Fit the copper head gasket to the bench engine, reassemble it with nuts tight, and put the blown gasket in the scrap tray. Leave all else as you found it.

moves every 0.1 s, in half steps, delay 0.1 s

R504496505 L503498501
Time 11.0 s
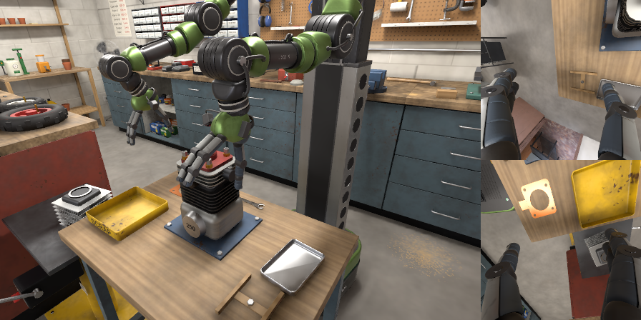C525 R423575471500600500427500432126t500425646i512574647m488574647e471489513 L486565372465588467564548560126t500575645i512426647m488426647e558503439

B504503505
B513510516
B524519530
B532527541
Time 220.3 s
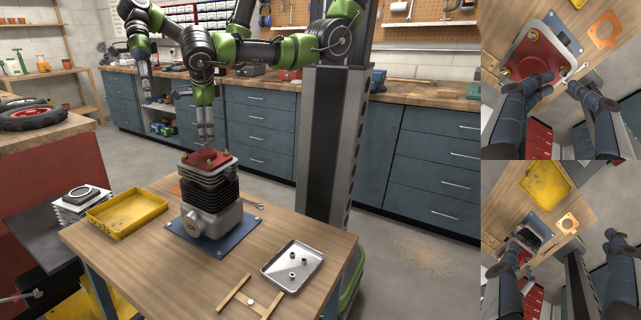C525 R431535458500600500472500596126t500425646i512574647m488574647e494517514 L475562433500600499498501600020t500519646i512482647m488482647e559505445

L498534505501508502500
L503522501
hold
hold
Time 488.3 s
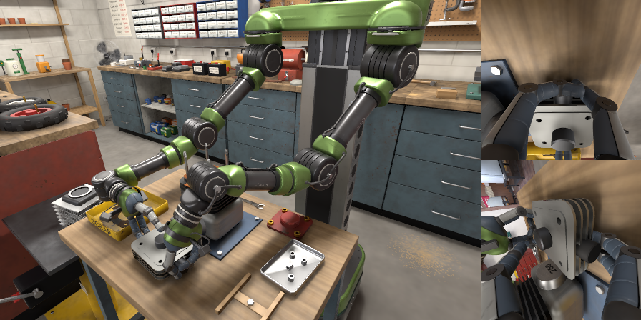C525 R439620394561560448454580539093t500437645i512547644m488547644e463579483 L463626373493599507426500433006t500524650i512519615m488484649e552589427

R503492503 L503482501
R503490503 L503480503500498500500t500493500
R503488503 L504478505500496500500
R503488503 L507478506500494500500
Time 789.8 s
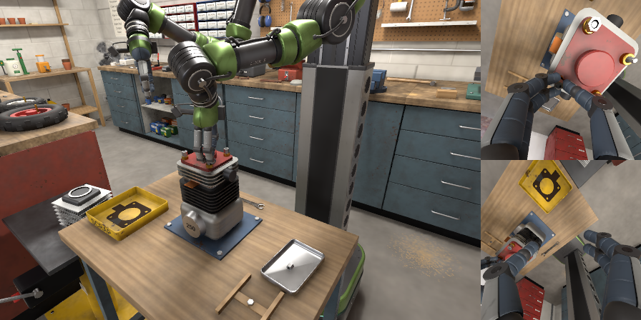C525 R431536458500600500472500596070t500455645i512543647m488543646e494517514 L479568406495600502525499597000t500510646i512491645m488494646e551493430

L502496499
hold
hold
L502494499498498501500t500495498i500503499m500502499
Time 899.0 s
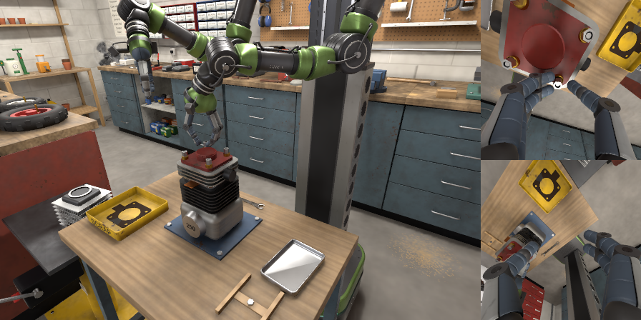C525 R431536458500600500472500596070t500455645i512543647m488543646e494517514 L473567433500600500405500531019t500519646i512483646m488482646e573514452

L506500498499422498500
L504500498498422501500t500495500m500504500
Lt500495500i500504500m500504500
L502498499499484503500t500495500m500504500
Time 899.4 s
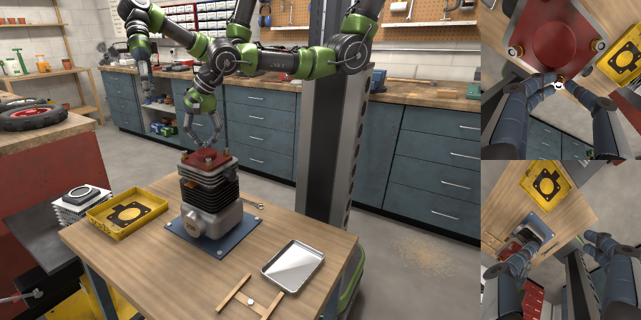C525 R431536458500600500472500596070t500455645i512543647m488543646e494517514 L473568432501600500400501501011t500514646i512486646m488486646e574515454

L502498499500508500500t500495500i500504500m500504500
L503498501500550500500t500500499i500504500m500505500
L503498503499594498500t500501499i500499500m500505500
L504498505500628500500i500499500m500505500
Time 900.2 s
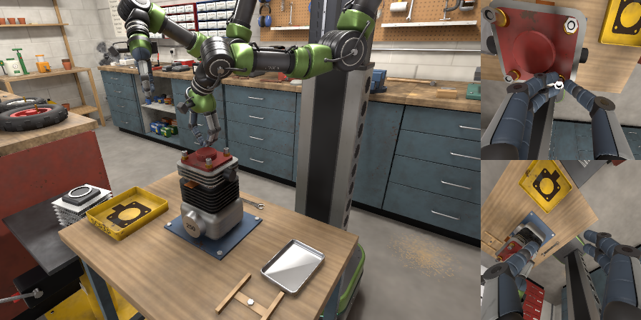C525 R431535458500600500472500596070t500455645i512543647m488543646e494517514 L474568433501600498426502567004t500512646i512489647m488492647e568511450

L505496502504650500500m500508496
L506494500504650498500
L506494500502640499500
L504494500502602499500
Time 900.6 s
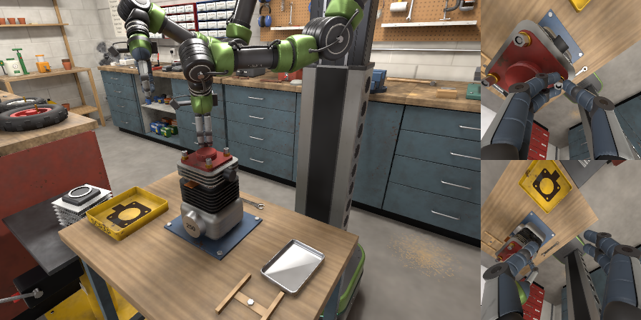C525 R431536458500600500472500596070t500455645i512543647m488543646e494517514 L474568433500600499500501600000t500510645i512491646m488494645e556503445

L504494500502558499500
hold
hold
hold
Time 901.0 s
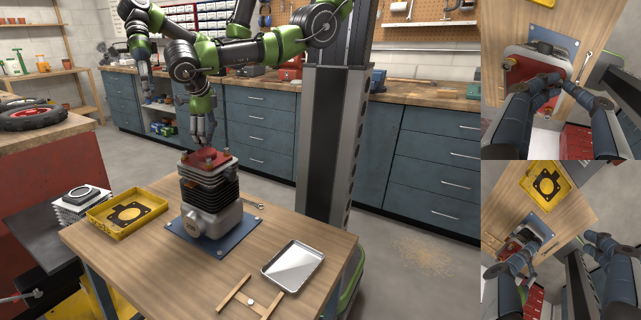C525 R431536458500600500472500596070t500455645i512543647m488543646e494517514 L475568433500600500544500590000t500510645i512491646m488494645e549497444

Lt500490496i500508496m500505498
Lt500492497i500506497m500503499
hold
L500492500
Lt500491496i500508497m500505498
Lt500490495i500509496m500506497
Lt500488495i500510496m500507497
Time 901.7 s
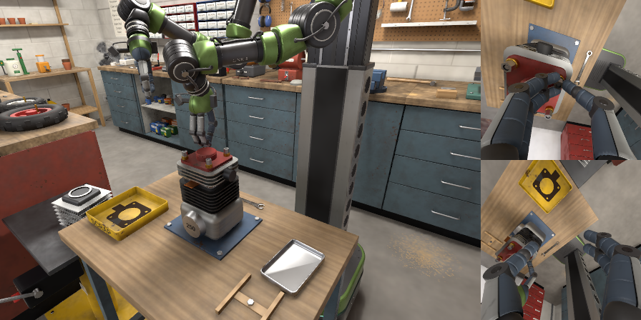C525 R431536458500600500472500596070t500455645i512543647m488543646e494517514 L475568433500600500544500590001t500510645i512490646m488493646e548496444

hold
hold
L500494500500496500500t500494498i500505498m500504499
L500494500500492500500t500500499i500499500m500501500
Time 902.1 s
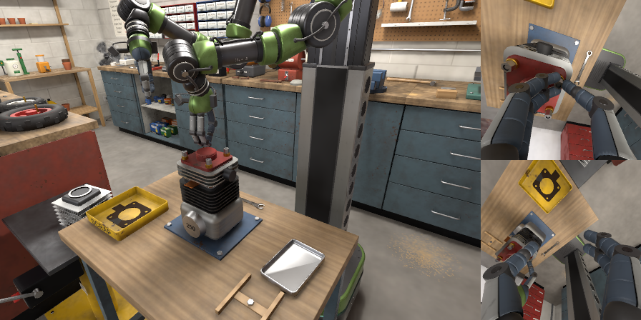C525 R431536458500600500472500596070t500455645i512543647m488543646e494517514 L475568433500600500544500590000t500510645i512491646m488494646e548496444

L500494500500482500500t500502500i500498500m500499500
L500496500498466501500t500502500i500497500m500497500
L501498502498432501500t500503500i500496500m500496500
L499500503498398501500t500506500i500494500m500491500
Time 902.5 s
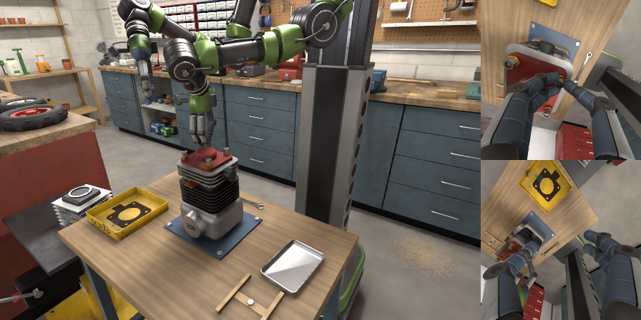C525 R431535458500600500472500596070t500455645i512543647m488543646e494517514 L474567433501600500536500593005t500513645i512489646m488491647e549497443

L499498503501374502500t500506500m500491499
L501498502501364502500t500504500m500492499
L503498501501362502500t500501500i500498500m500497500
L502498499501360502500m500500501
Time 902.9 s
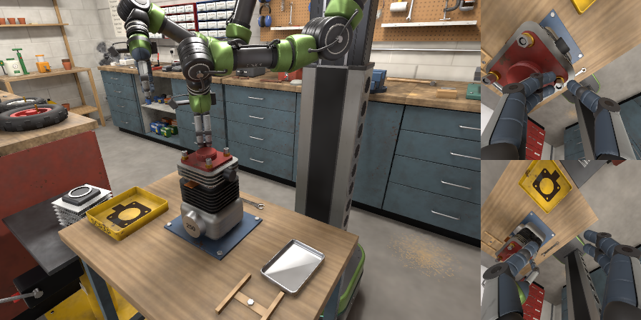C525 R431536458500600500472500596070t500455645i512543647m488543646e494517514 L473567433501600499476501597018t500519645i512484646m488483646e559505445

L500498500501360502500
L500498500502368504500
L500498500500404504500
hold
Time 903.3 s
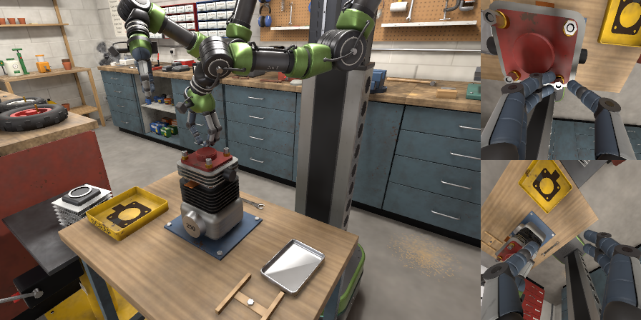C525 R431536458500600500472500596070t500455645i512543647m488543646e494517514 L473567433502600500414502552019t500518645i512483646m488482647e570512451

hold
hold
hold
L503498501500500500500
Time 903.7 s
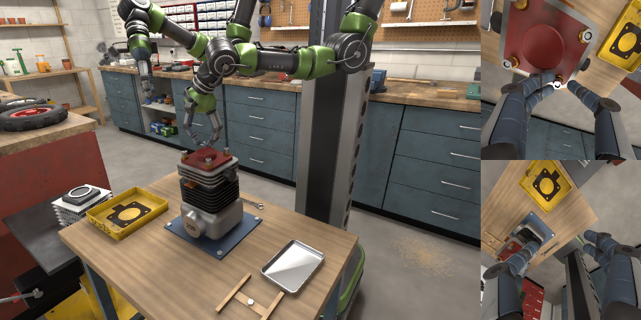C525 R431536458500600500472500596070t500455645i512543647m488543646e494517514 L473567433500600500405500531019t500518645i512483646m488483647e573514452

hold
L504498500500478500500t500496500i500504500m500506500
L506500498500438500500
L506500498500422500500t500495500i500504500m500506499
L504498498501438502500t500495500i500504500m500501499
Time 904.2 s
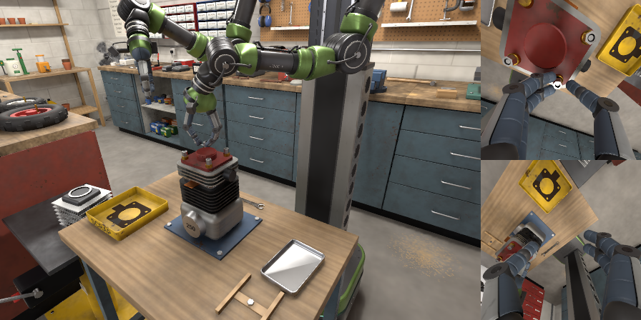C525 R431536458500600500472500596070t500455645i512543647m488543646e494517514 L473567432501600500402501520013t500516645i512485646m488486647e573514453

L502498499501470502500t500495500i500504500
L502498499500494500500t500495500i500504500
L503500501500528500500t500498500i500505500
L503498503499572498500t500497498i500502499m500503499
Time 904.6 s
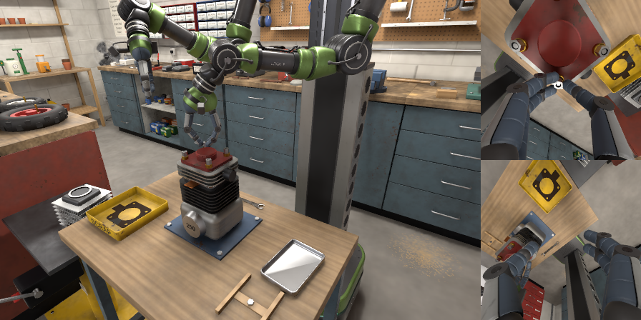C525 R431536458500600500472500596070t500455645i512543647m488543646e494517514 L473567432500600500400500494006t500511646i512489647m488487646e575515455

L504498505500612500500t500493496i500505497m500507498
L502498506500636500500t500489495i500507496m500509497
L504498505503646501500t500488495i500508497
L504496505503648501500t500489495i500507497
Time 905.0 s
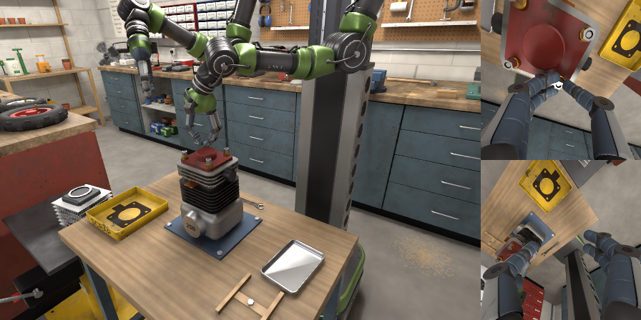C525 R431536458500600500472500596070t500455645i512543647m488543646e494517514 L473568433502600499409502542002t500510645i512491646m488490645e571513452

L505496502503650501500t500489495i500508497
L507496501503648501500
L506496500503648501500
L507496497502648499500
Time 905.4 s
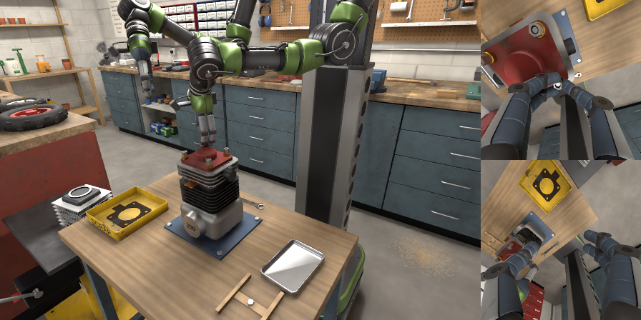C525 R431535458500600500472500596070t500455645i512543647m488543646e494517514 L474568433500600499470501595001t500509644i512491646m488490645e561506446

L506494498504624498500
L506494498503580497500
hold
hold
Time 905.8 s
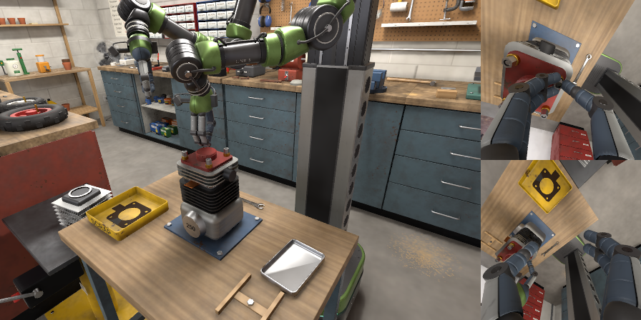C525 R431536458500600500472500596070t500455645i512543647m488543646e494517514 L474568433500600500539500592001t500509644i512491646m488491645e549497444

hold
L502494499498500501500
hold
hold
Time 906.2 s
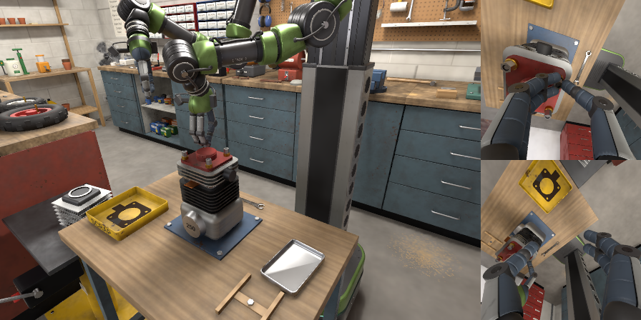C525 R431536458500600500472500596070t500455645i512543647m488543646e494517514 L475568433501600501544499590001t500509644i512491646m488491645e548496443

L502496499500498500500t500492497i500506498m500504499
L502496499500492500500t500497499i500502499m500501499
L502496499500482500500t500501500i500499500m500499500
L502498499498464501500t500502500i500498500m500498500
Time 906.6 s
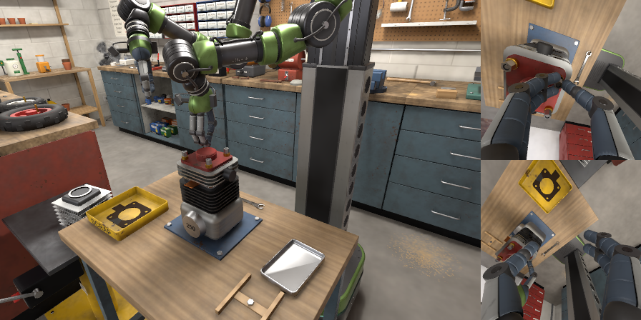C525 R431536458500600500472500596070t500455645i512543647m488543646e494517514 L474568433501600500542499591002t500510645i512491646m488490645e548496443

L500498500498432501500t500503500i500496500m500497500
L501500502498398501500t500503499i500495500m500496500
L499498503500374500500t500506499i500494500m500493500
L501498502501364502500t500506500m500495501
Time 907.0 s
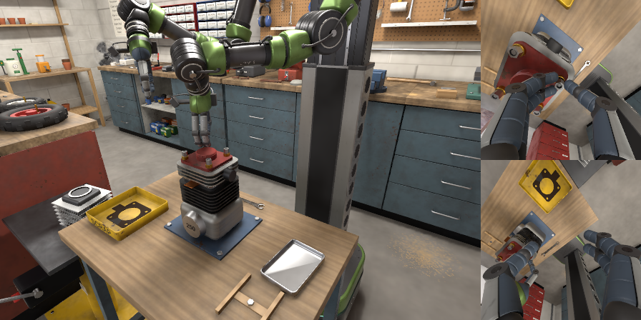C525 R431536458500600500472500596070t500455645i512543647m488543646e494517514 L474567433501600499504501600010t500514645i512487646m488486646e553500444

L501498502501362502500i500497501m500498501
L502498499501360502500t500502501
L500498500501360502500
L499498498501368502500
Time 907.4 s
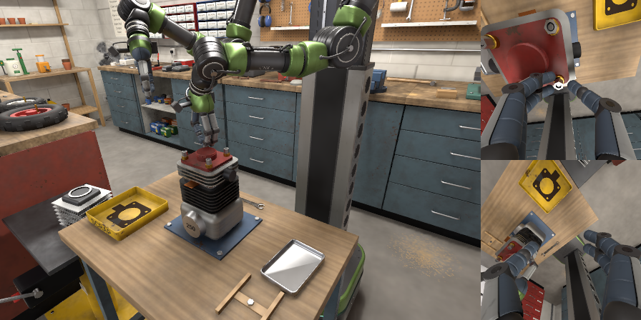C525 R431535458500600500472500596070t500455645i512543647m488543646e494517514 L473567433501600499432501574019t500519645i512483647m488483647e565510448

L500498500501406502500i500499500
L500498500499448503500m500499500
L503498501499480503500
hold
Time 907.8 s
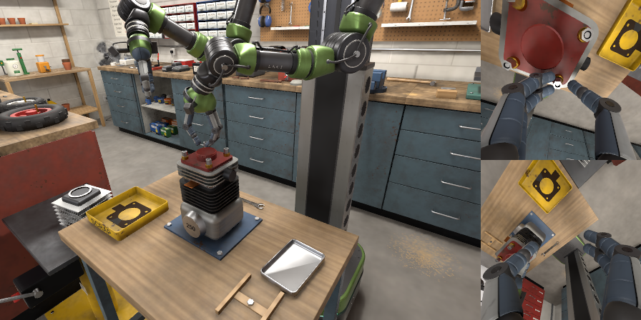C525 R431536458500600500472500596070t500455645i512543647m488543646e494517514 L473567433501600500405501531019t500519645i512483647m488483647e572514452

hold
L503498501
L504498500500478500500t500495500i500505500m500505500
L504500498500438500500
L503500497500422500500t500495500i500505500m500505500
